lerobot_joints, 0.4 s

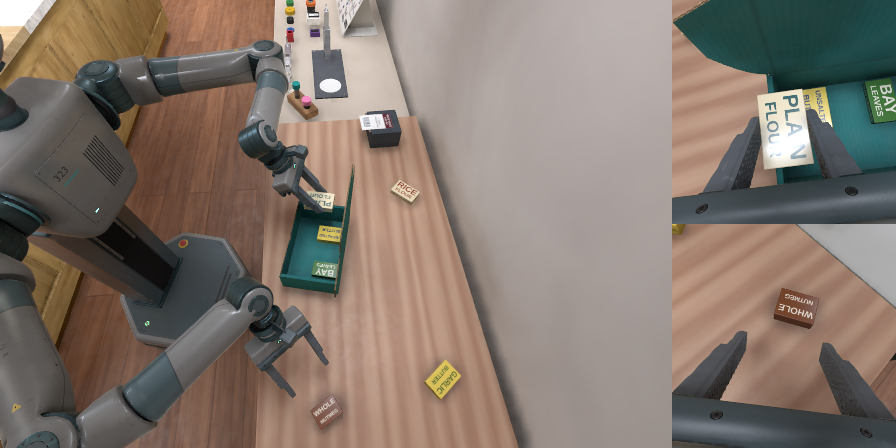R joints 86 45 -90 103 -128 93 97, 718 -343 79, 44 -36 -82, -63 -78 1, 86. L joints 88 31 -85 114 -122 91 82, 668 107 126, 53 2 -85, 1 -100 -1, 52. Torso joints 639. Base. Camera 791 -406 878, -7 51 -86, 99 15 0
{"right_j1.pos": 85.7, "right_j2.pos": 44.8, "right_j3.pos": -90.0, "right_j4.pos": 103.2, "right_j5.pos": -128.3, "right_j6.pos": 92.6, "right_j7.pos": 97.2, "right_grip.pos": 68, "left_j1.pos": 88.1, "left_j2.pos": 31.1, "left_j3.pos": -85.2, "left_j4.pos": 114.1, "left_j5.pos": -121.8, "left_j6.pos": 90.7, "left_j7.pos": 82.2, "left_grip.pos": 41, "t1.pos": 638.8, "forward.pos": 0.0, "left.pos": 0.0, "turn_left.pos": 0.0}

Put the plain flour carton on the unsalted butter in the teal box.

{"right_j1.pos": 84.6, "right_j2.pos": 44.0, "right_j3.pos": -89.6, "right_j4.pos": 93.3, "right_j5.pos": -130.0, "right_j6.pos": 90.9, "right_j7.pos": 96.9, "right_grip.pos": 68, "left_j1.pos": 87.5, "left_j2.pos": 23.5, "left_j3.pos": -85.3, "left_j4.pos": 106.0, "left_j5.pos": -123.2, "left_j6.pos": 89.6, "left_j7.pos": 81.5, "left_grip.pos": 37, "t1.pos": 637.8, "forward.pos": 0.0, "left.pos": 0.0, "turn_left.pos": 0.0}
